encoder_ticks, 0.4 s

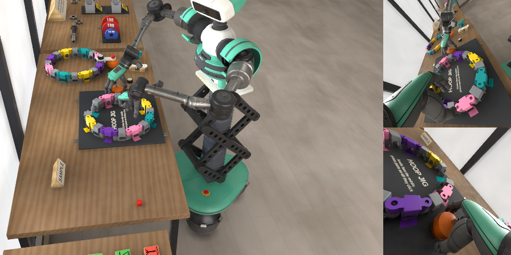R joints 87 74 -105 120 44 -42 54, 474 -245 32, 1 2 -100, 98 21 1, 79, tips 15 0 124, 24 94 126, 6 93 125, -10 41 62, -22 39 56. L joints 84 47 -76 91 107 -67 -46, 519 110 152, 0 -1 -100, -11 99 -1, 44, tips 16 -17 124, 24 -76 125, 6 -76 125, -10 -40 66, -21 -39 59. Torso joints 249. Base. Camera 1001 1449 1187, -40 -68 -62, -89 45 8
3043,2894,852,3408,2554,1568,2662,79,15,0,124,24,94,126,6,93,125,-10,41,62,-22,39,56,3000,2582,1188,3078,3267,1284,1528,44,16,-17,124,24,-76,125,6,-76,125,-10,-40,66,-21,-39,59,249,0,0,2048

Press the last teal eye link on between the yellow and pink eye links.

3093,2940,896,3458,2647,1503,2606,66,15,9,124,24,88,126,6,85,125,-10,41,66,-22,39,59,2987,2686,1194,3152,3221,1342,1651,45,16,-17,124,24,-76,125,6,-76,125,-10,-40,66,-21,-39,58,249,0,0,2048
